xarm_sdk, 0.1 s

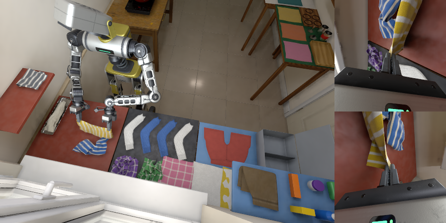R 492 -141 908, 63 -1 -77, 77 -1 63, 2. L 499 89 910, 64 0 -77, -77 1 -64, 2. Base. Camera 779 552 1980, -43 -9 -90, -24 97 2
right.set_servo_cartesian([491.7, -140.8, 907.9, 140.7, 0.0, 89.0])
right.set_gripper_position(19)
left.set_servo_cartesian([499.2, 89.4, 909.8, -140.3, 0.4, -90.1])
left.set_gripper_position(19)
base.move(0.0, 0.0, 0.0)

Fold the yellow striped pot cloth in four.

right.set_servo_cartesian([469.7, -140.5, 894.3, 138.6, 0.1, 89.0])
right.set_gripper_position(0)
left.set_servo_cartesian([477.3, 90.4, 895.8, -138.1, 0.2, -90.1])
left.set_gripper_position(0)
base.move(-0.1, 0.0, 0.0)
